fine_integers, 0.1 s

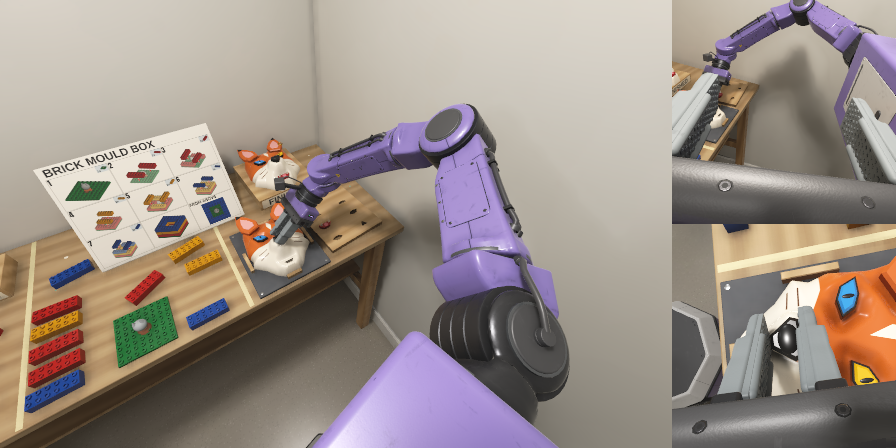R 561 -291 111, 16 69 -70, 98 -22 1, 23. L 330 258 508, 0 -100 -7, -100 0 -1, 94. Base. Head -45 48. Camera 106 -56 699, 48 -47 -74, -70 -71 0
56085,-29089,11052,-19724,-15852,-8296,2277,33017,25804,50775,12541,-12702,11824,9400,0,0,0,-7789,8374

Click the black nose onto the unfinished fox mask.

56073,-29081,11421,-19749,-15851,-8212,0,33036,25846,50787,12537,-12696,11830,9400,-4,0,0,-7782,8368
